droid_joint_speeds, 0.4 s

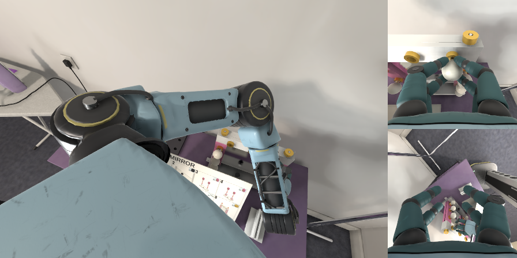R joints 68 58 -64 107 -99 101 51, 464 -262 1183, 0 0 -100, -100 9 0, 39, tips 18 -27 131, 19 28 131, -19 27 131, -19 -27 131. L joints 79 -7 -134 89 37 -100 -121, 465 54 1021, 77 43 -47, 49 -87 0, 8, tips 21 10 129, 19 -14 129, -19 -14 129, -19 14 130. Torso joints 916. Base. Head 52 56. Camera 98 54 1604, 34 44 -83, 79 -61 0

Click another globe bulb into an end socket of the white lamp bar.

[0.00, 0.00, 0.00, 0.00, 0.00, 0.00, 0.00, 0.65, 0.000, 0.000, 0.000, 0.000, 0.000, 0.000, 0.000, 0.000, 0.000, 0.000, 0.000, 0.000, 0.00, 0.00, 0.00, 0.00, 0.00, 0.01, 0.00, 0.63, 0.000, 0.087, 0.025, 0.000, -0.105, 0.041, 0.000, -0.107, 0.043, 0.000, 0.108, 0.043, 0.000, -0.001, 0.000, -0.002, 0.00, 0.00]
